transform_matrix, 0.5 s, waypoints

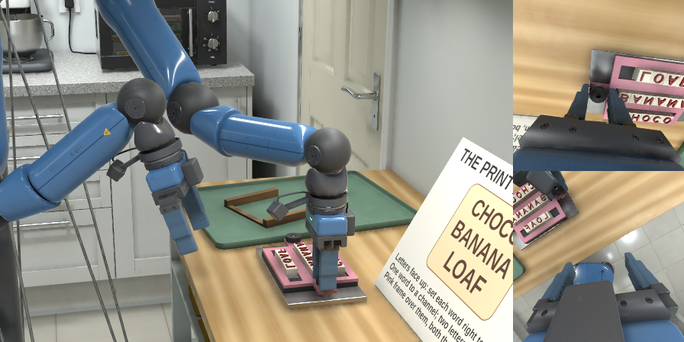R 404 -158 149, 34 6 -94, 17 -99 0, 94. L 593 -39 45, 0 0 -100, -44 90 0, 35. Base. Camera 866 -1338 661, -28 91 -31, 96 29 0
right matrix: 0.926 0.172 0.337 0.404 0.163 -0.985 0.056 -0.158 0.341 0.003 -0.940 0.149; gripper: 0.094
left matrix: -0.898 -0.440 0.002 0.593 -0.440 0.898 0.002 -0.039 -0.002 0.001 -1.000 0.045; gripper: 0.035
base: 0.000 0.000 0.000

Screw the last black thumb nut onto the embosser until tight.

right matrix: 0.926 0.172 0.337 0.404 0.163 -0.985 0.056 -0.159 0.341 0.003 -0.940 0.149
left matrix: 0.051 -0.999 -0.003 0.594 -0.999 -0.051 -0.005 -0.038 0.005 0.003 -1.000 0.044
